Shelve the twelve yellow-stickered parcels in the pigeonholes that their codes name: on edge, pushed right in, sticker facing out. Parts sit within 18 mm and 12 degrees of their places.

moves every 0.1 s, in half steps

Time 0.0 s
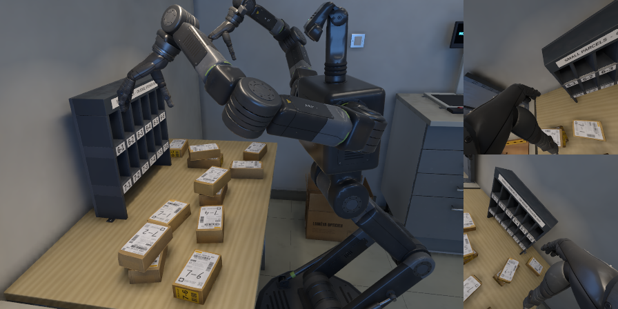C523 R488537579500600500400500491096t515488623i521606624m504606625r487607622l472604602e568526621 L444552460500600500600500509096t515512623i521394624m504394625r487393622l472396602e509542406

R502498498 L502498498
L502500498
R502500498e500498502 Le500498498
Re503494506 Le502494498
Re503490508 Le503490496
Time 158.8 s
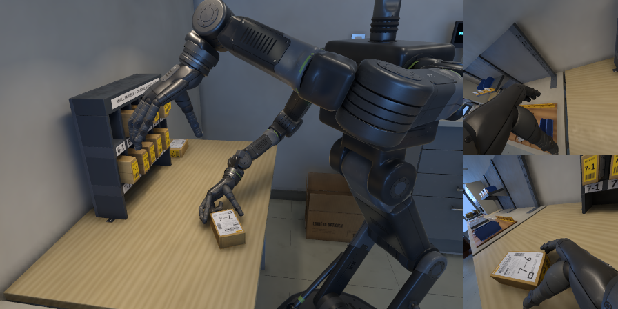C523 R490645465520557420403500475096t515488623i524606624m506607625r490540566l478540559e557601564 L469552396500600500594500533096t515512623i521394624m504394625r487393622l472396602e551528356

hold
R502498500
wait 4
R503498496
hold
hold
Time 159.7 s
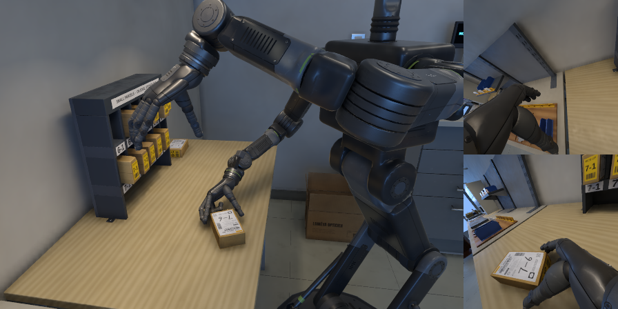C523 R490646465520557420403500475096t515488623i524606624m506607625r490540566l478540559e557601564 L469552396500600500594500533096t515512623i521394624m504394625r487393622l472396602e551528356

hold
Rt500505501i500492501m500494500
Rt500511501i500486501m500489500
Rt500511501i500486501m500488500
Rt500512500i500488500m500488500
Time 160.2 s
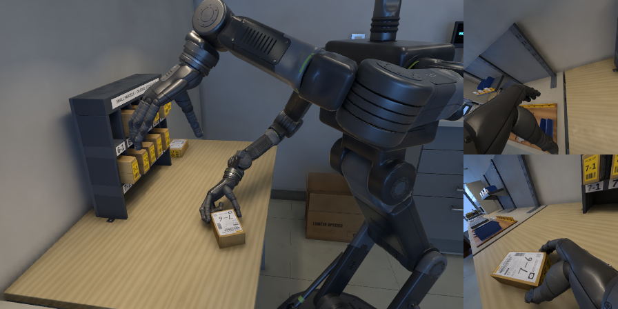C523 R490646465520557420403500475082t515498624i524593625m506596625r490540566l478540559e557601564 L469552396500600500594500533096t515512623i521394624m504394625r487393622l472396602e551528356

Rt500512500i500503500m500488500
Rt500499500m500488500
Rt500508501i500495500m500498500r500500499
Rt501518500i499489500m500495499r500500497l501500498
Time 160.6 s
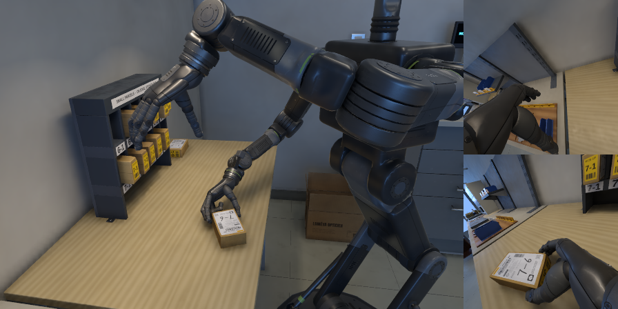C523 R490646465520557420403500475078t515498624i524593626m506590626r490540566l478540559e557601564 L469552396500600500594500533096t515512623i521394624m504394625r487393622l472396602e551528356

Rt501528499i499486500m500492498
Rt501525500i499489501m500490499r500500497l501500497
R502492500t501524499i500487500m500488499r500500497
R502480500l501500498
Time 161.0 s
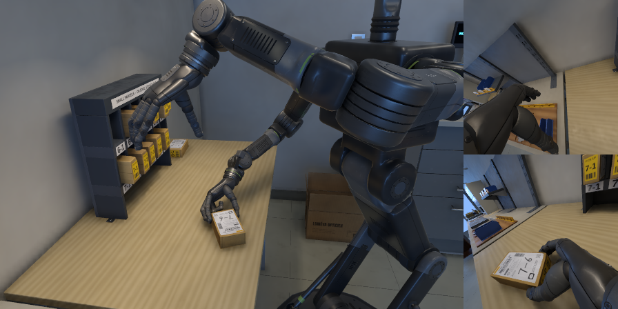C523 R490645465520557420403500475073t515503624i524591626m506591625r490540562l479540556e557601564 L469552396500600500594500533096t515512623i521394624m504394625r487393622l472396602e551528356

R503462506501508494500r500500497l500500498
R505442520502520486500
R507430541503534475500t503523499i499488500r500501497l500500498
R511430565502544466500
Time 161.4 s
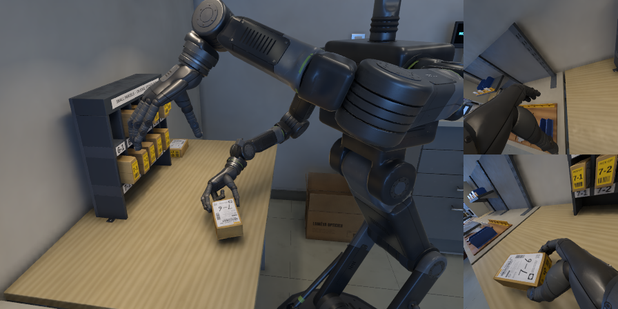C523 R490635469515557419401510488073t514503624i524591625m506591625r490540559l479540554e565603564 L469552396500600500594500533096t515512623i521394624m504394625r487393622l472396602e551528356

R511440583499550460500r500501498l500501498
R508448596496554456500
R507456602490556457500
R508462604486554457500r500501499l500501499
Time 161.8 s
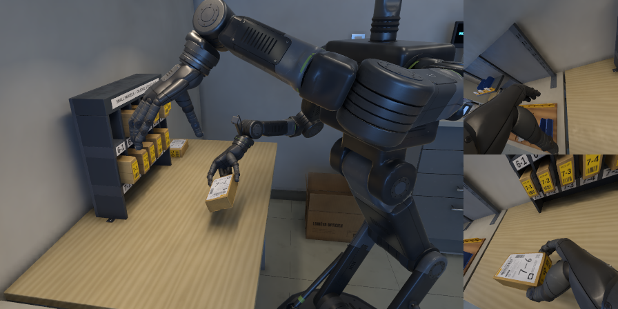C523 R491624488500552415411538524073t515503624i524591625m506591625r490541557l478541552e580602565 L469552396500600500594500533096t515512623i521394624m504394625r487393622l472396602e551528356

R508468604483554460500
R504468604479554460500
R502472605475554463500r499501499
R500474605471554465500
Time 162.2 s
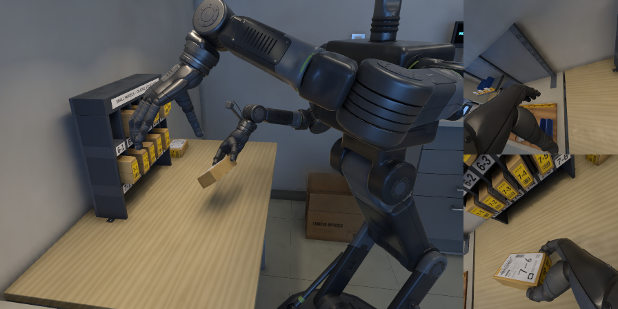C523 R491618510479543412440565547073t515503624i524591625m506591625r490542556l478541551e589599567 L469552396500600500594500533096t515512623i521394624m504394625r487393622l472396602e551528356

R497478603468554470500
R493478602466554472500
R489480602463554477500
R485480601461554481500
